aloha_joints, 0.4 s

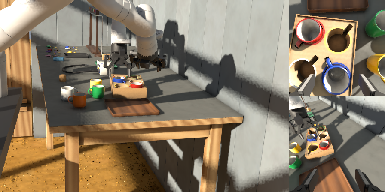R joints -26 52 -50 76 -13 43 71, 690 -119 184, 24 73 -64, 92 -38 -9, 72. L joints 1 44 -8 75 -10 59 86, 623 194 76, 0 -26 -97, -100 -3 0, 83. Camera 347 -1595 502, 21 94 -28, 98 -20 5
[0.021, 0.773, -0.147, 1.315, -0.180, 1.030, 1.507, 0.97, -0.451, 0.910, -0.865, 1.331, -0.234, 0.753, 1.240, 0.85]

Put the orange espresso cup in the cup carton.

[0.126, 0.631, -0.100, 1.423, -0.208, 0.994, 1.238, 0.97, -0.451, 0.910, -0.865, 1.331, -0.234, 0.753, 1.240, 0.85]
